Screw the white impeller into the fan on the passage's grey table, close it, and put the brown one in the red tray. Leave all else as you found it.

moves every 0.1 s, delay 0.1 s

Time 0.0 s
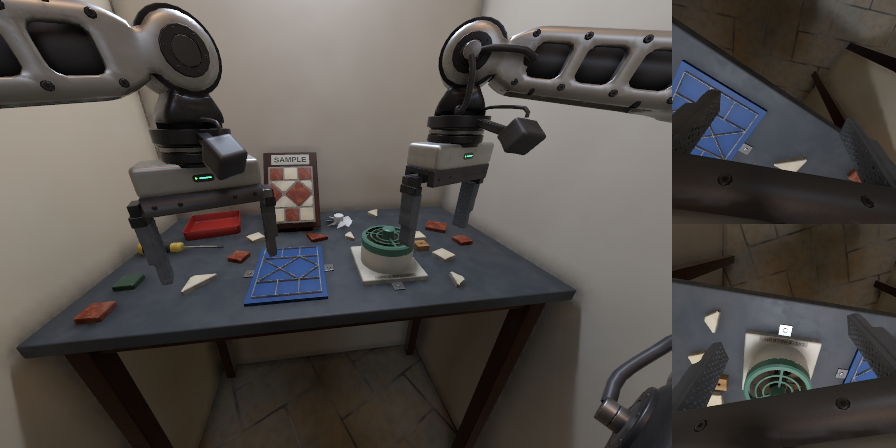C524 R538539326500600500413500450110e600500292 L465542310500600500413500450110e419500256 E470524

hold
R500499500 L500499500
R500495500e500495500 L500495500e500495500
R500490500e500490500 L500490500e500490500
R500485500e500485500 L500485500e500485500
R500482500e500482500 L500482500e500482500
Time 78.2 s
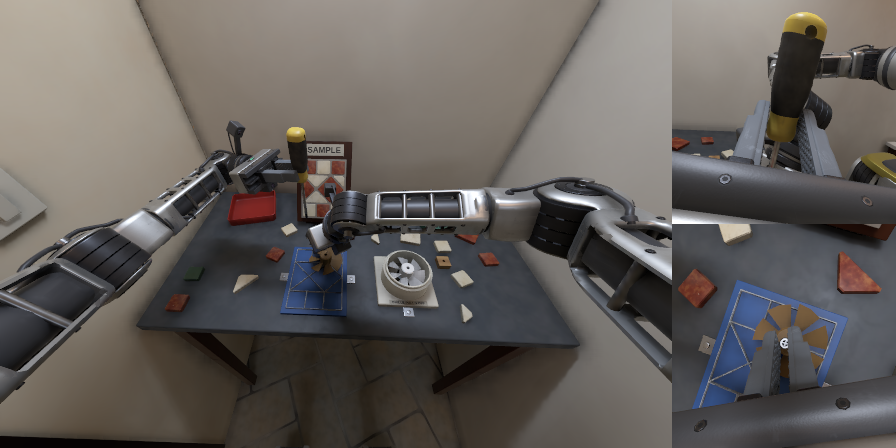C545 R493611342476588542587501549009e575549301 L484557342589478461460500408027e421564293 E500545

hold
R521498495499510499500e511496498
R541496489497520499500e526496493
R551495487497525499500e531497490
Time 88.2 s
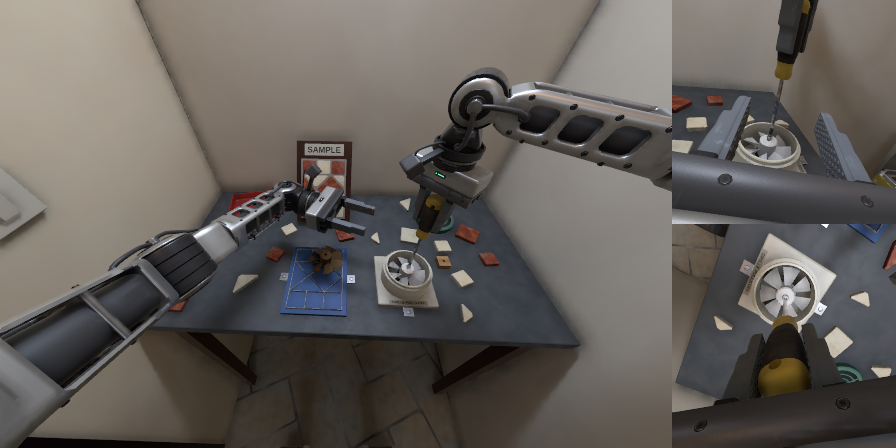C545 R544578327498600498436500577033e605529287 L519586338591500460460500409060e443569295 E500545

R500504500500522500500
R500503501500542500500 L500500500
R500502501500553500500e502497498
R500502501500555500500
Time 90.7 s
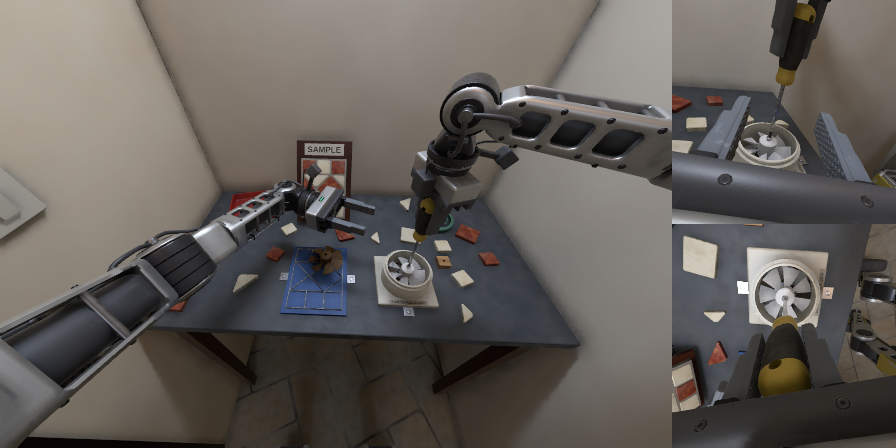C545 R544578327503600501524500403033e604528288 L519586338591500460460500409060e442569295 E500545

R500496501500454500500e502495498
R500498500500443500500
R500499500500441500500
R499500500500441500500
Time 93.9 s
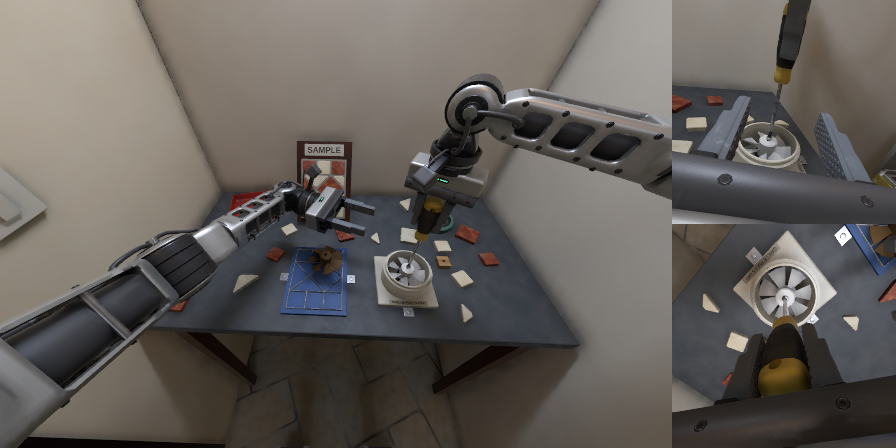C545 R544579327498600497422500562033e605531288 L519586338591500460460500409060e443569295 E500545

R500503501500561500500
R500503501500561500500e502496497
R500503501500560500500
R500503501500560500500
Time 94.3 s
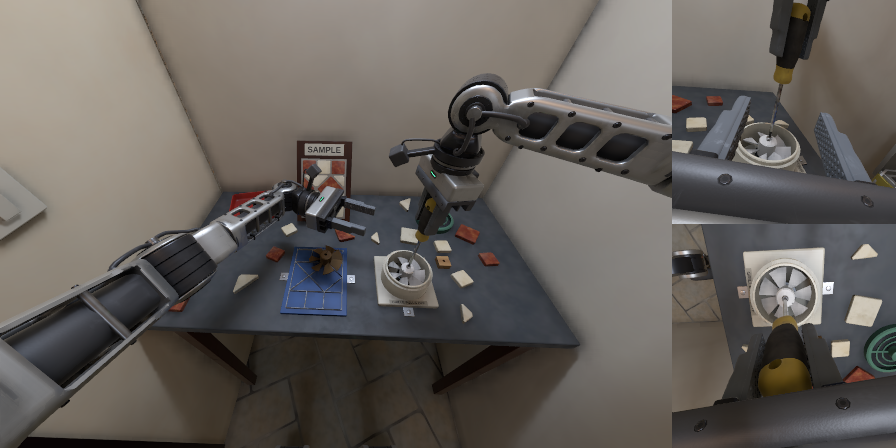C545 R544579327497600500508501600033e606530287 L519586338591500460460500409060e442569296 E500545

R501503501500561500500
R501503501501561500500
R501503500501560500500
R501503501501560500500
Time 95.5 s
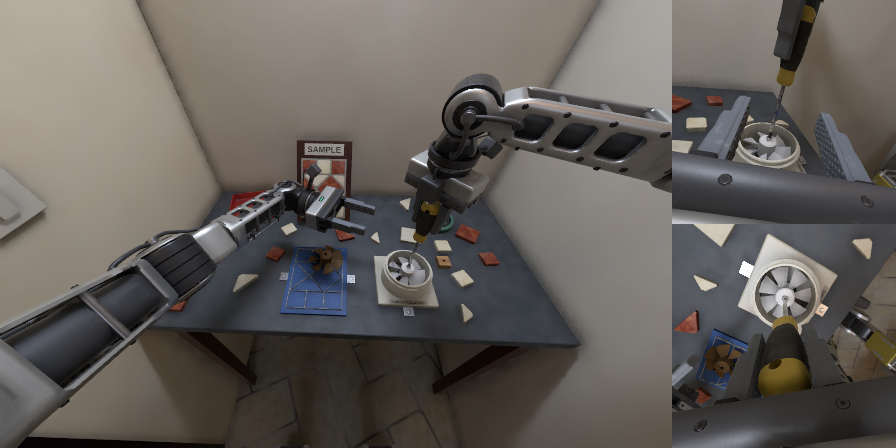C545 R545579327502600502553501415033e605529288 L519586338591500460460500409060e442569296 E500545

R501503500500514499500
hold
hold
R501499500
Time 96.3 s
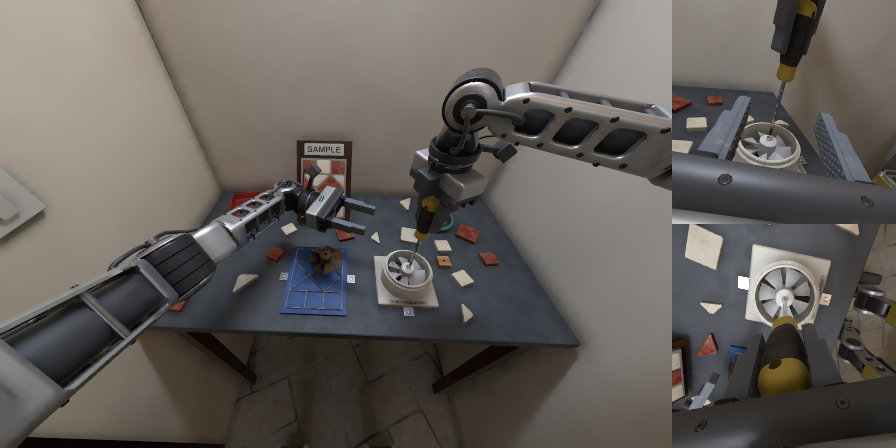C545 R545577327504600502546500411033e604528288 L519586338591500460460500409060e442569295 E500545

R499499501500441501500
R500500500500441500500
R500501500500441500500
R499500500500441500500
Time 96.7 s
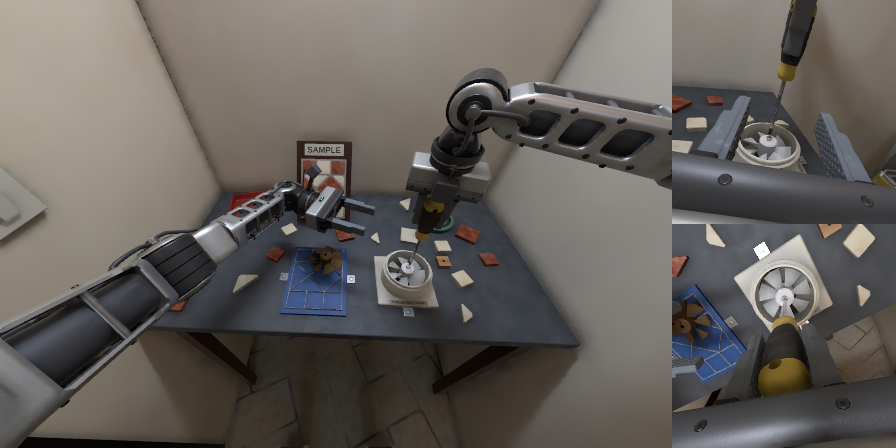C545 R545577327501600503597500477033e605528287 L519586338591500460460500409060e442569295 E500545

R499499500500441500500
R500499499500440500500
R500500500500440500500
R500500500500441500500
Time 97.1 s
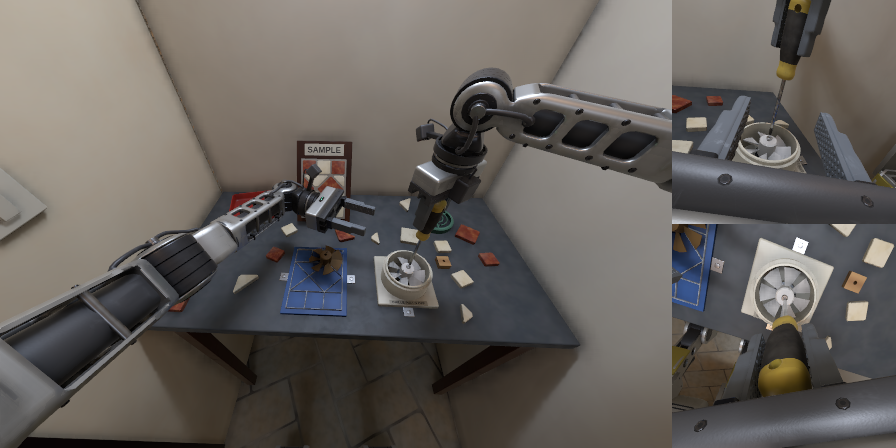C545 R544577327498600503580500560033e606530287 L519586338591500460460500409060e443569295 E500545

R499500499500441500500e498498501
R499500499500441500500
R500500499500440500500
R501500499500440499500
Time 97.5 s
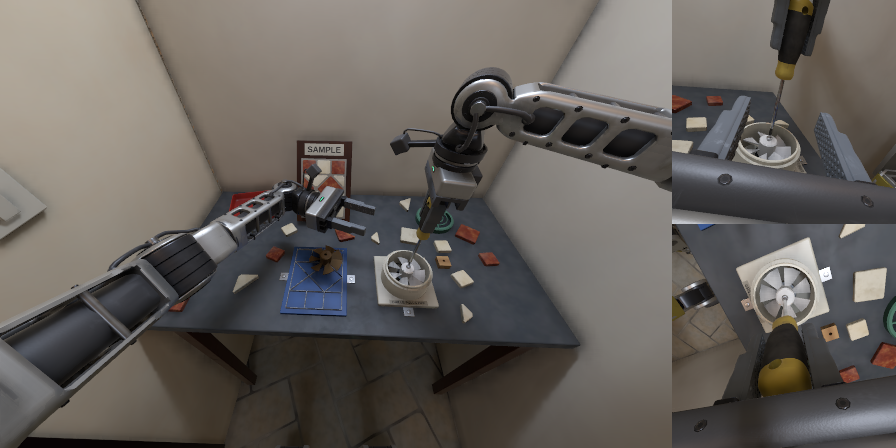C545 R544577327496600500507500600033e606529287 L519586338591500460460500409060e442569295 E500545

R500500500500441499500
R500500500500441500500
R500500500499441500500
R501499500500440500500e497497502
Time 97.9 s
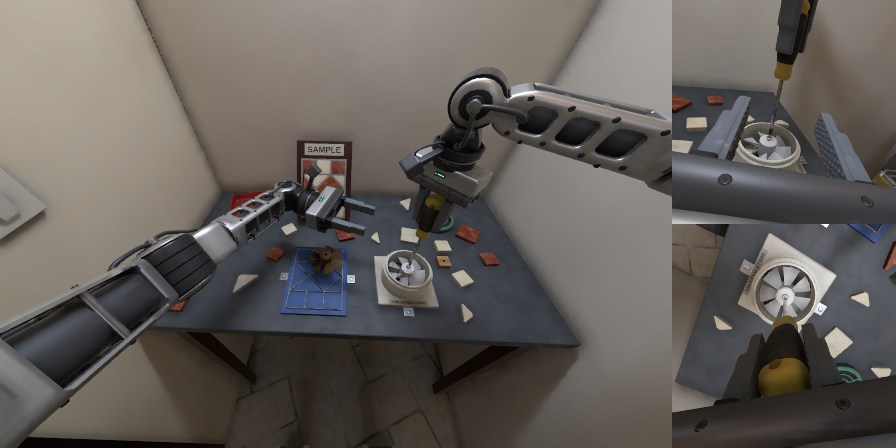C545 R544577327498600497428500569033e605531288 L519586338591500460460500409060e442569295 E500545

R501499500500440500500
R501500500500441500500
R500501500500445499500
R500503500500465499500
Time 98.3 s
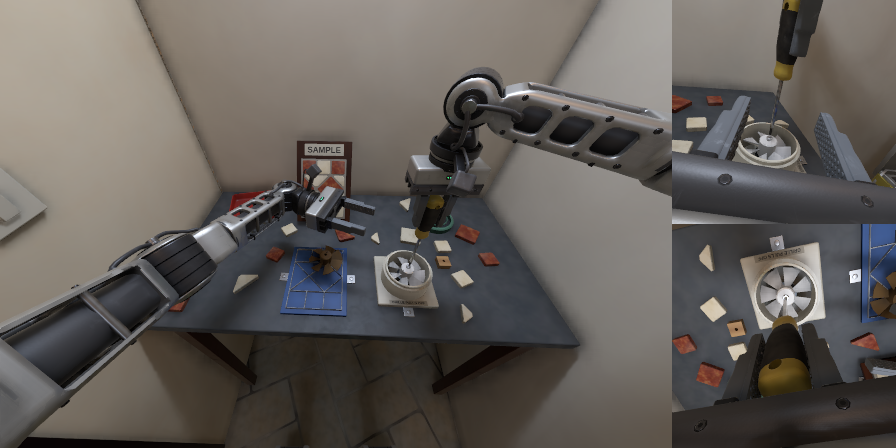C545 R545577327501600497400500490033e604530288 L519586338591500460460500409060e442569295 E500545

R500506500500486500500
R500506499
R501504500500504500500
R501503500500525499500
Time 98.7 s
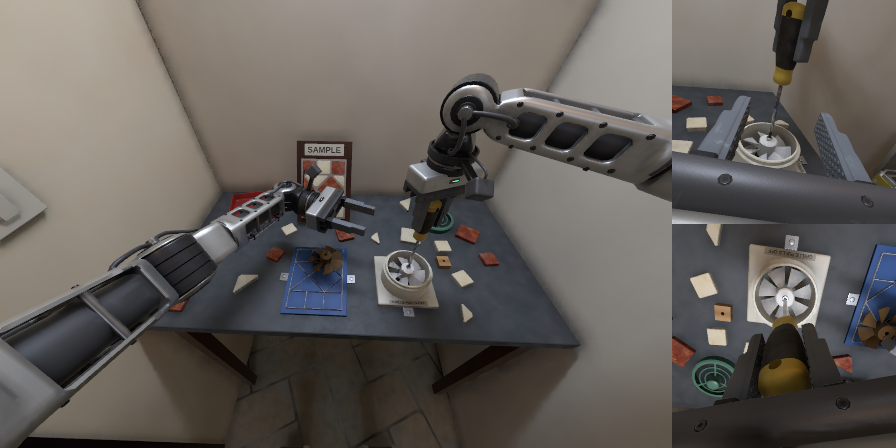C545 R544579327501600497405500469033e604531289 L519586338591500460460500409060e443569295 E500545

R500503500500547500500
R500503500500558500500
R500503500500560500500e503498498
R500503500500560500500
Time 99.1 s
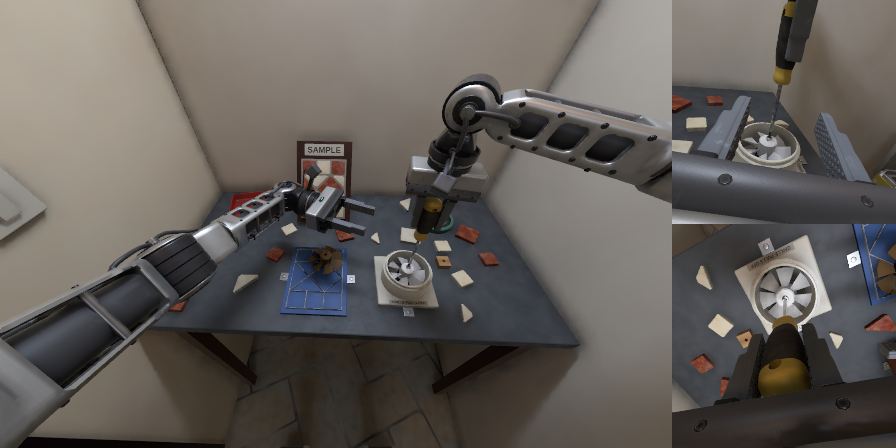C545 R544579327499600497406500534033e604532288 L519586338591500460460500409060e443569296 E500545

R500503500500560500500
R500503501500561500500
R500503501500561500500
R501503501500560500500
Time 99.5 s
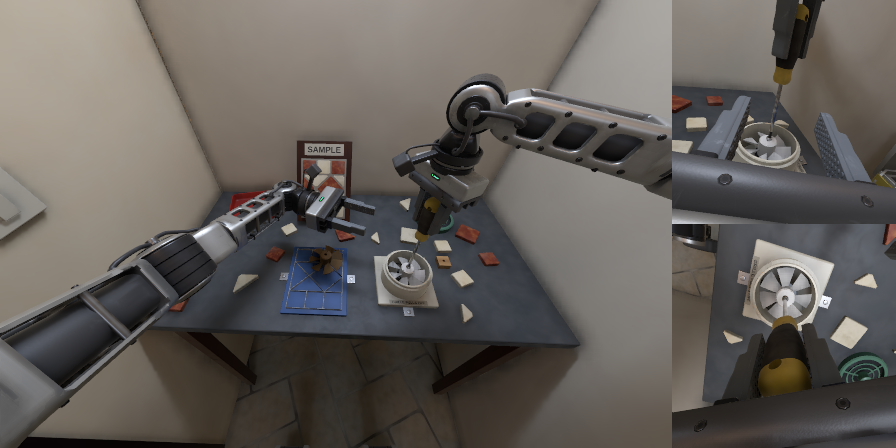C545 R544579327497600498465501594033e605531288 L519586338591500460460500409060e442569296 E500545

R501503500500560500500
R501503500500561500500e502497499
R500503501500561500500
R501503501500560500500
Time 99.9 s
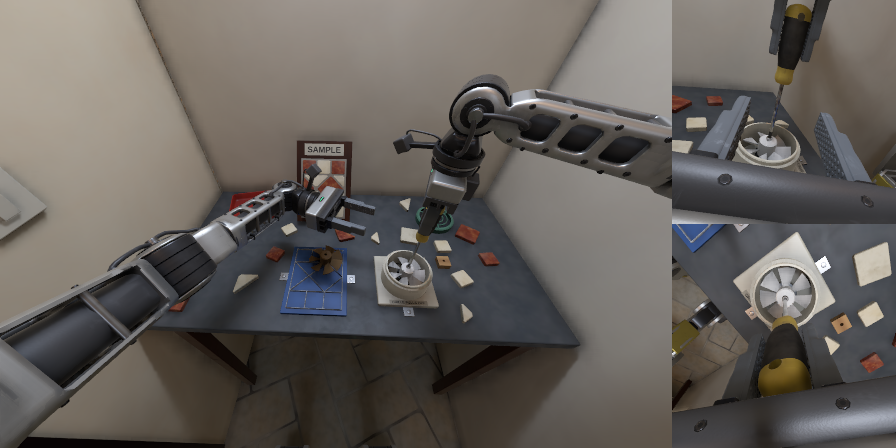C545 R544579327497600501549501587033e606531287 L519586338591500460460500409060e442569296 E500545

R501503501500560500500
R501503500501561500500
R501503500501561499500
R501503501500560500500
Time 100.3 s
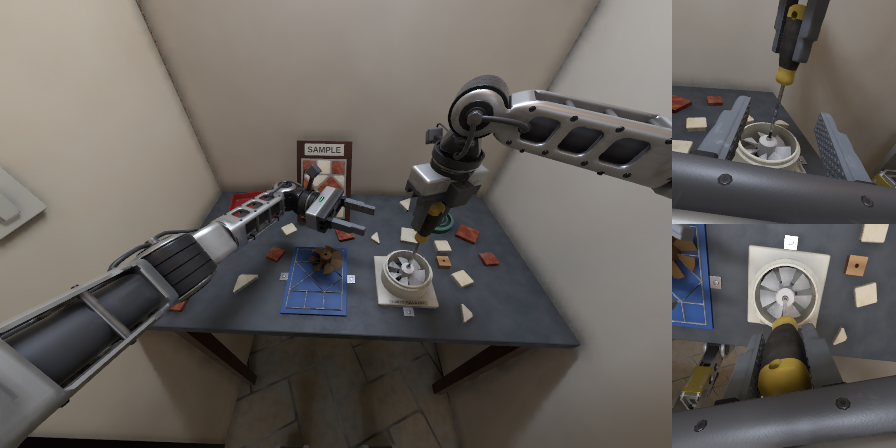C545 R544579327499600503598501519033e606531287 L519586338591500460460500409060e442569296 E500545

R501503501500560500500e498499503
R501503501500561500500
R501503500500561499500
R501503500500561499500
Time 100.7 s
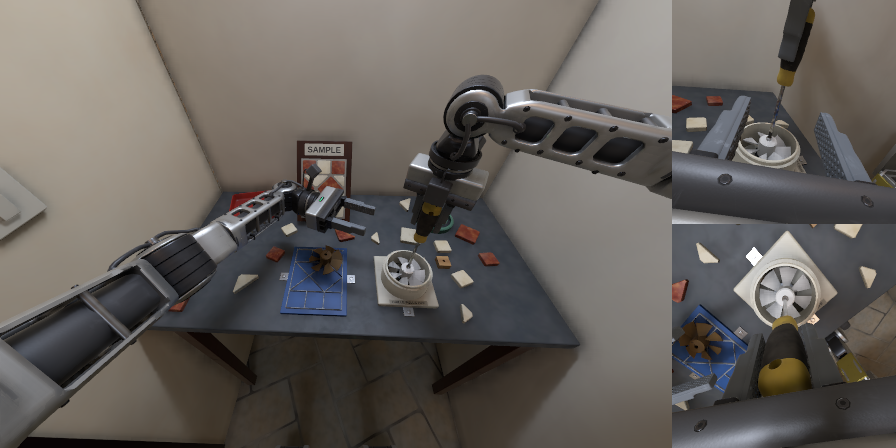C545 R545579327501600503578501437033e605530288 L519586338591500460460500409060e442569296 E500545

R501503500501556499500e498497501
R501503500501536500500
R501503500500515500500
hold
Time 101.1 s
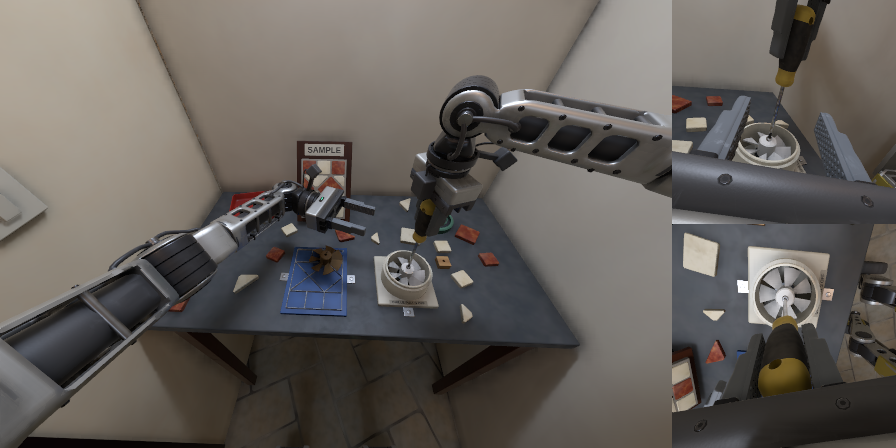C545 R545579327503600502525501403033e604530288 L519586338591500460460500409060e443569296 E500545

hold
R501499500
R501495500500496499500
R501494501500476499500
R500496501500455500500
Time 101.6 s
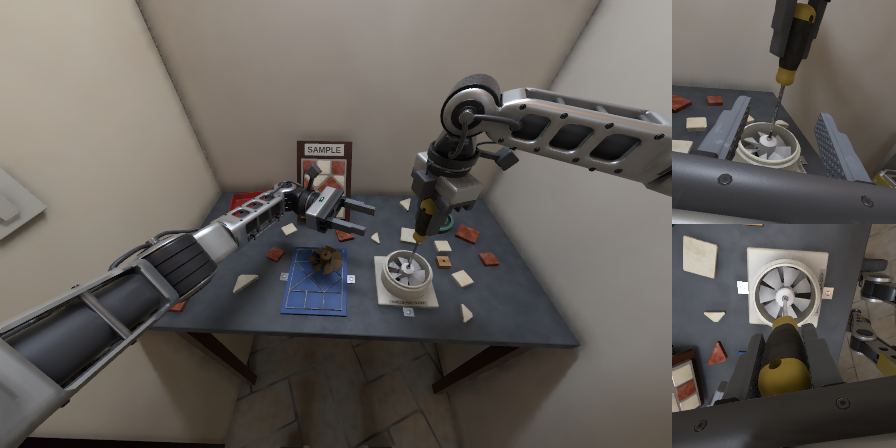C545 R545579327503600501526500403033e604530288 L519587338591500460460500409060e443569295 E500545

R499498500500444500500
R499500500500441500500
R499500500500440500500
R499500500500440500500
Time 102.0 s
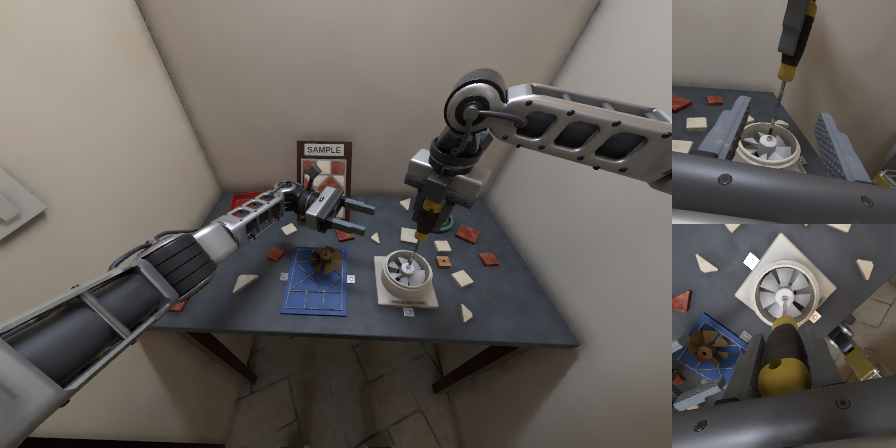C545 R545578327502600503585500447033e605530288 L519586338591500460460500409060e442569295 E500545

R500500500500441500500
R500500500500441500500e502498497
R500499500500441500500
R500499500500441500500
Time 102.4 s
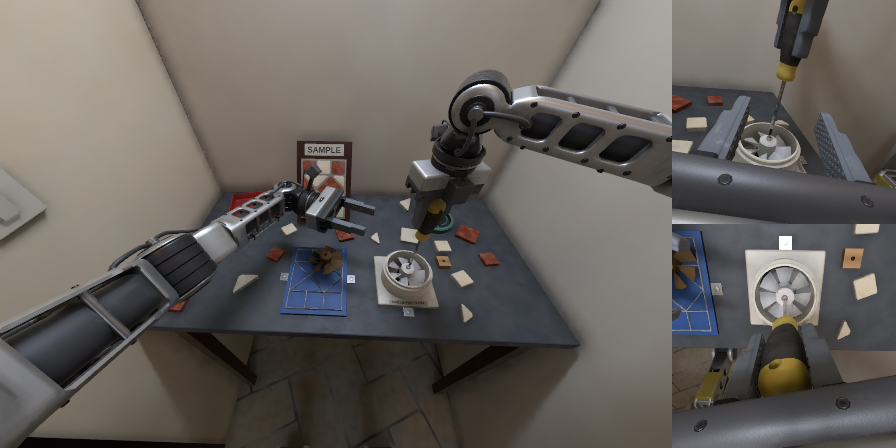C545 R544578327499600503595500531033e606530287 L519586338591500460460500409060e443569295 E500545

R500500500500441500500
R500500499500440500500
R499500499500440500500
R499500499500441500500
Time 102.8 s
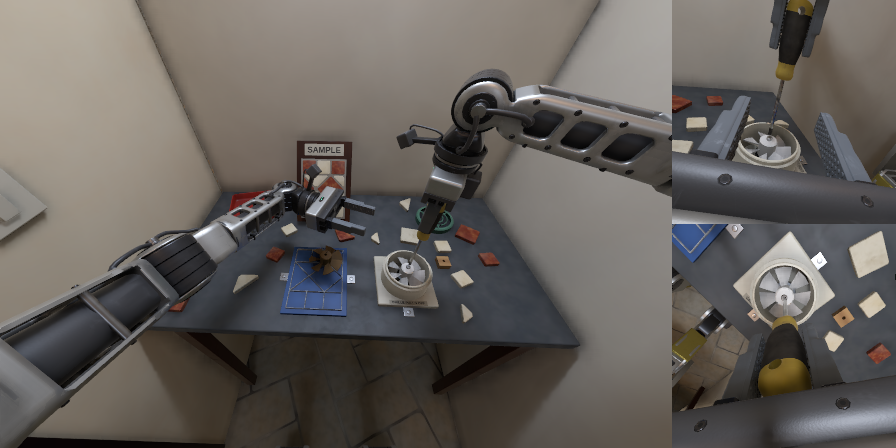C545 R544578327497600501538500592033e606531287 L519586338591500460460500409060e443569295 E500545

R500500500500441499500
R501500500500440499500e498497503
R500500500500440500500
R500499499500441500500
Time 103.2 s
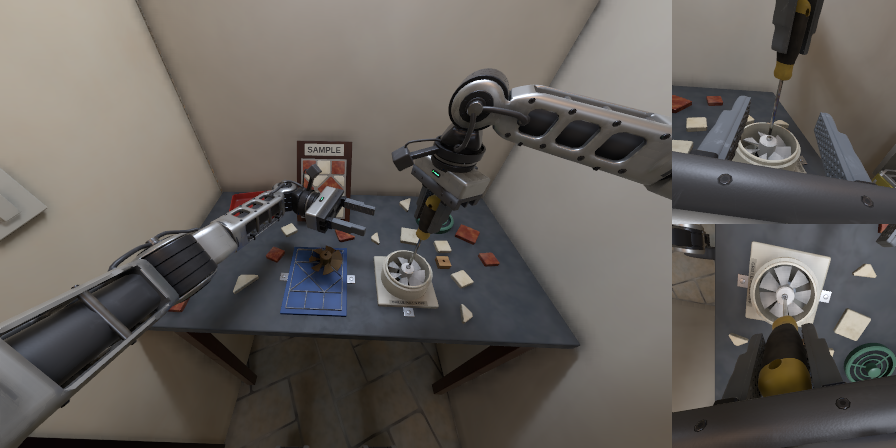C545 R544578327498600498454501589033e605531287 L519586338591500460460500409060e443569295 E500545

R500500499500441500500
R501500500500441499500
R501500500500441499500
R500500500499444500500
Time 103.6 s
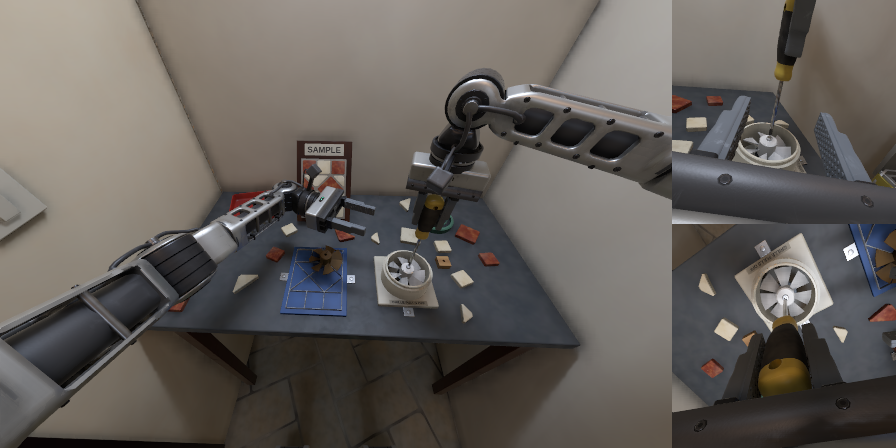C545 R545578326500600497403501522033e604531288 L519586338591500460460500409060e442569295 E500545

R500503500499464500500
R500506500
R500506500
R501504500500504500500
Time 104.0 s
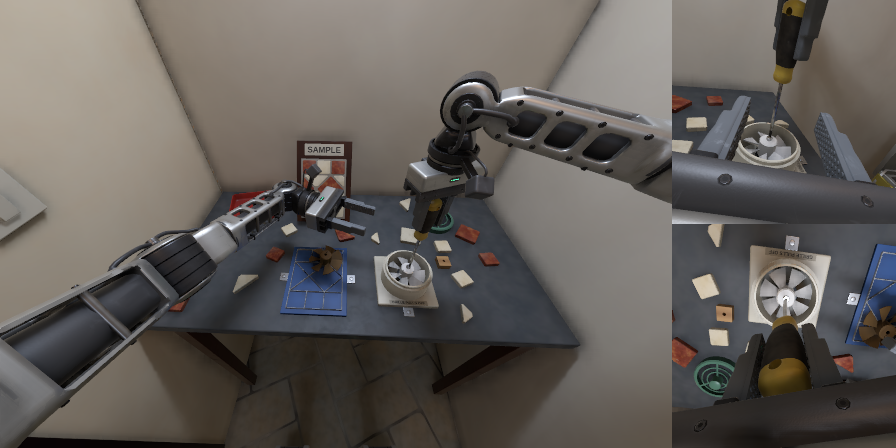C545 R544579327502600497405500470033e603532289 L519586338591500460460500409060e442569295 E500545

R501503500500524500500
R500503500500546500500e503498498
R500503500500558499500
R500503500500560500500
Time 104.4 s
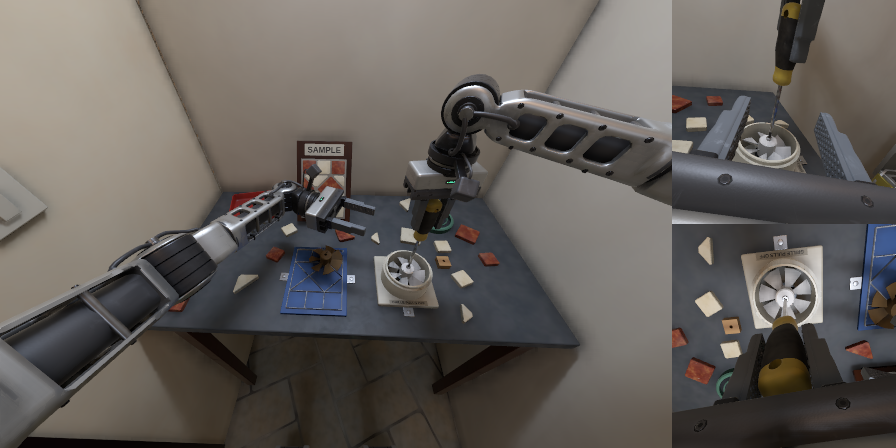C545 R544579327500600497400500502033e604532289 L519586338591500460460500409060e442569296 E500545

R501503500500560500500
R501503500500560500500
R500503501500561500500
R500503501500561499500
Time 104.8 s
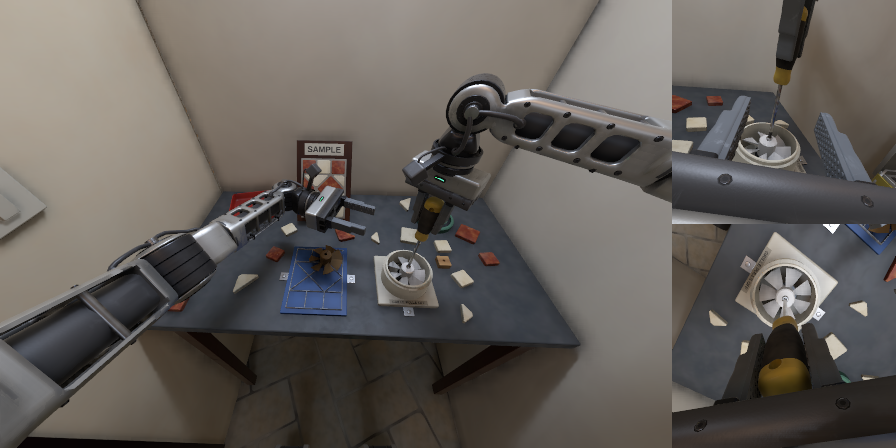C545 R544579327497600498437500577033e605532288 L519586338591500460460500409060e442569296 E500545

R500503501500560500500e501498499
R501503501500560500500
R501503501500561500500
R501503501500561500500
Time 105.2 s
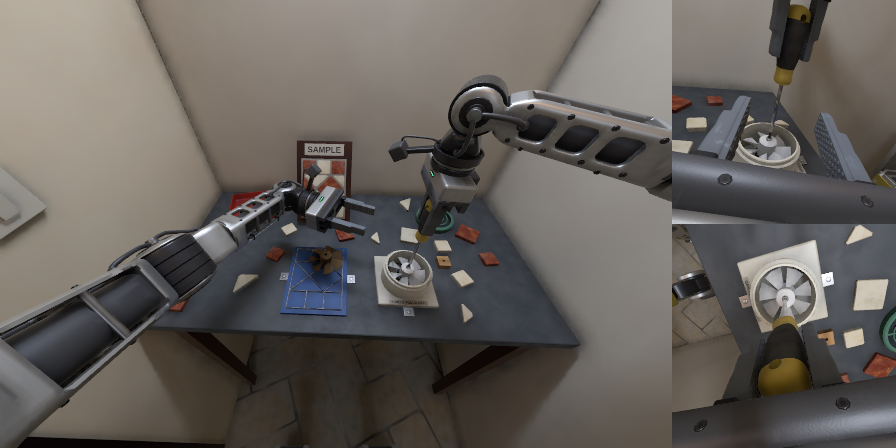C545 R544579327496600500518501598033e606532287 L519586338591500460460500409060e442569296 E500545

R501503500500560500500
R501503500501560500500
R501503500500561499500e498498502
R501503501500561500500
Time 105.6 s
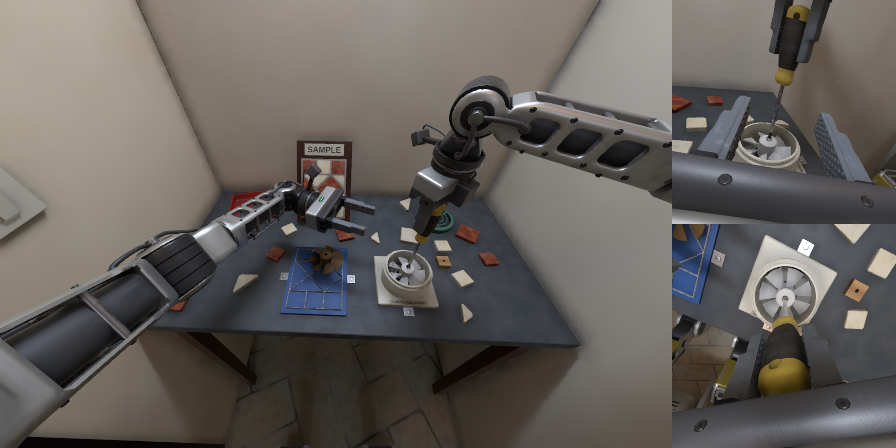C545 R544579327497600503587501550033e606532287 L519586338591500460460500409060e442569296 E500545

R501503501500560500500
R501503500500560500500
R501503500500561500500
R501503500500561500500
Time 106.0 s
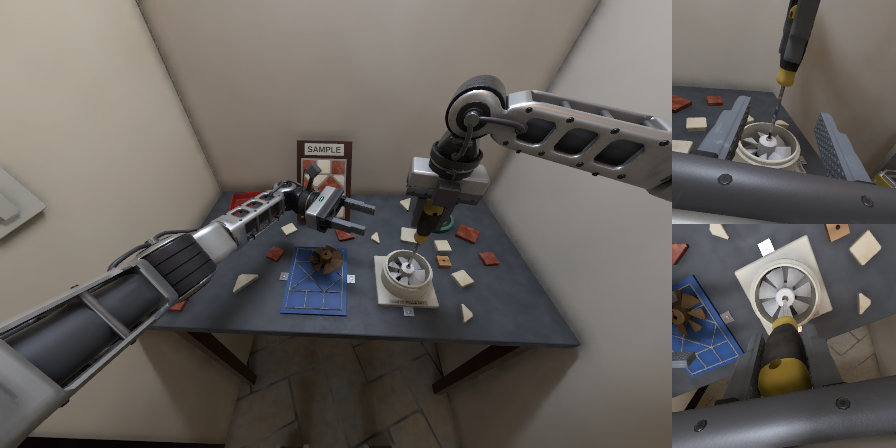C545 R544579327500600503594501466033e605532287 L519586338591500460460500409060e442569296 E500545

R501503500500560499500e497498503
R501503500500556499500
R501503500500537500500
hold
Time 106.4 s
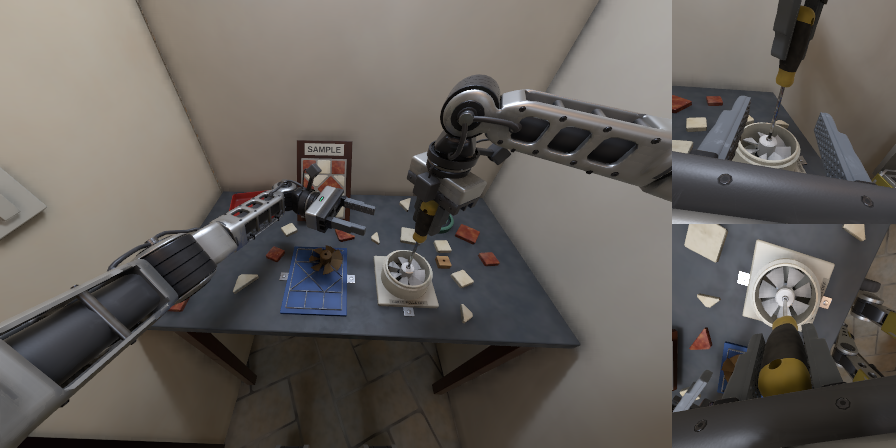C545 R545579327503600502536501407033e604531288 L519586338591500460460500409060e442569295 E500545

hold
R501503501500501499500
hold
R501502500
